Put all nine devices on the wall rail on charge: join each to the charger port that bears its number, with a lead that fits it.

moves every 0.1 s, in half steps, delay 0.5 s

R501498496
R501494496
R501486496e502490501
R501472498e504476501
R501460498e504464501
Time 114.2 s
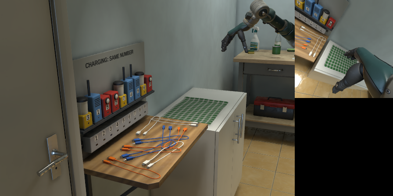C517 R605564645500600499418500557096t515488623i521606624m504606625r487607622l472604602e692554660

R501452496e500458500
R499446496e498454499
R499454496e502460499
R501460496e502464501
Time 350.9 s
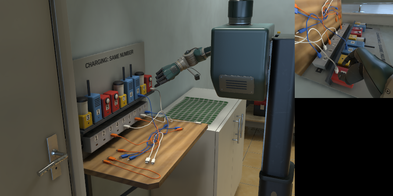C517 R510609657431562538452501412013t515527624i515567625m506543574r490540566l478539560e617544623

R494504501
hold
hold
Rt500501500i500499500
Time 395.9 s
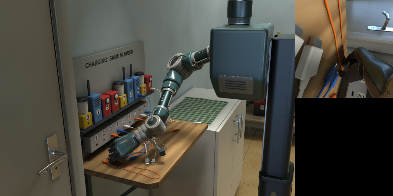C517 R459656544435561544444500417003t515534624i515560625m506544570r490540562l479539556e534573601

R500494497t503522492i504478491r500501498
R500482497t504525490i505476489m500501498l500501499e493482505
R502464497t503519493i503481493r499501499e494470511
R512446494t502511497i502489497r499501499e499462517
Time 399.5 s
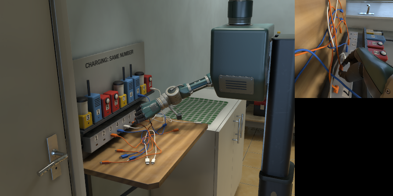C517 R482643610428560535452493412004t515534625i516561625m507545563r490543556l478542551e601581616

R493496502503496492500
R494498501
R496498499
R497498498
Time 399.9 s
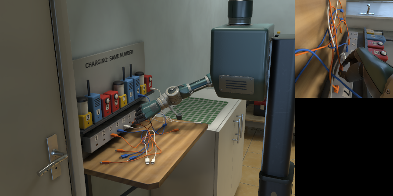C517 R482643610428560535452494412004t515533625i516560625m507545563r490543556l478542551e601580616

R496498499
R496498499
R493496499
R493498499t500513496i502488496
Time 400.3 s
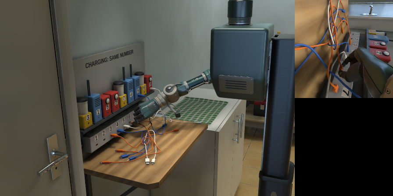C517 R481643611430562535454498411004t515533625i516560625m507545563r490543556l478542551e598577619

Rt500516494i503485495
Rt500519493i503483494
Rt500521492i503481492
Rt500522492i503478491
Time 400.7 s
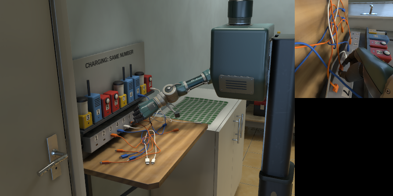C517 R480643611430562535454498411004t516533625i516560625m507545563r490543556l478542551e597577619

Rt501527489i505473488
R496496502503496500500t503535483i507466482
R496496505504492498500t503536482i507465481
R493496505504494498500
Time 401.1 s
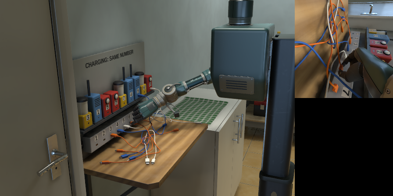C517 R480643611430562535454498411004t516534624i516560625m507545563r490543556l478542551e596577619

R491498505i507465480
R488498506
R488496506
R487496507
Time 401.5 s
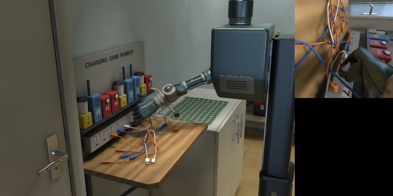C517 R480643611430562534455498411003t516534624i516560625m507545563r490543556l478542551e596577619

R484498510
R483498512
R480498512
R483498509
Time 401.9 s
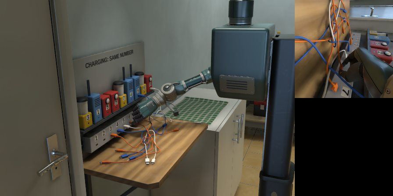C517 R479643612429563533458500409002t516535624i516560625m507545563r490543556l478542551e595578619

R481496511
hold
Rt503536481i506465481
hold
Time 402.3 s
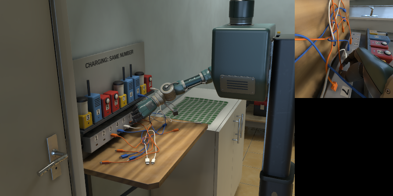C517 R478643612429563533458500409002t516535624i516560625m507545563r490543556l478542551e594578619

hold
R493498505
R501498498t501528487i504472487
R500498497t500510497i501490497
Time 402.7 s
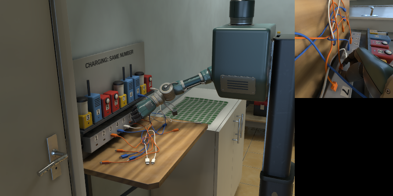C517 R478643613430563532458500409002t517536624i517560625m507545563r490543556l478542551e593578619

Rt500499500i500501500
hold
R498498499t500499500i500501500
R500498497t500498500i500501500
Rt500494500i500504500m500500502r500499501l500499501
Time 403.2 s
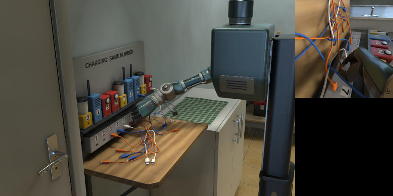C517 R478643612429563533458500409003t517535624i517561625m507545563r490543556l478542551e594578619

Rt499493500i499505500m500499506r500500503l500500503
Rt498496500i499503500r500498506l500499503
Ri499500500m500500506r500499503l501498506
Rm500500502r500497504
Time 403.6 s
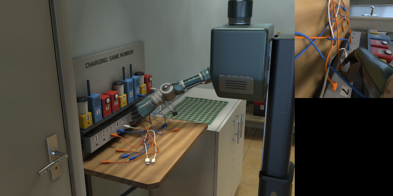C517 R478643613429562533458500409006t517533624i516563626m507545563r490543556l478542551e594578619

Rm500500502r500498504l500500503
Rm500500502l500500502
hold
Rm500500502r500501501
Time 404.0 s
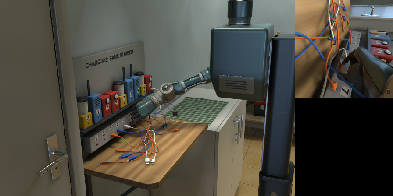C517 R478643613429562533458500409014t516527624i516568626m507544568r490542560l478541554e595578619

Rm500500502r500501501l501500501
R507494495r500501501
R513488490m500500502
R523480487
R532472482t500502500i500497500
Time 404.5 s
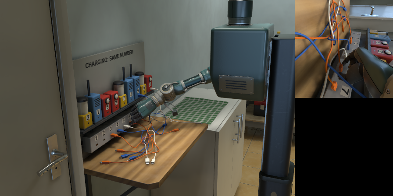C517 R478643613429562533458500409013t515527624i515567626m507544572r490539565l478539559e595578619

R547464476500504500500t500503499i500496499
R555460472500508500500t500511498i501488497m500500498r500500498l500500498
R539472473501508498500t499500500i500498500m499500500r500500501l500499500
R519486482501506498500t500505499i501494499m500500499r500500499l500500499e491442518
R512492494500508500500t500496501i499505501m500500501r500500501l500500501e485446516
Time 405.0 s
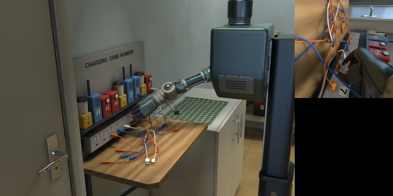C517 R481640612429562533457500410013t515527624i515567626m507543574r490540566l479539560e597575620

R515492494497508500500i499504501e489454511
R516492490498508499500
R517494491501508498500
R516494492501508498500i500501500
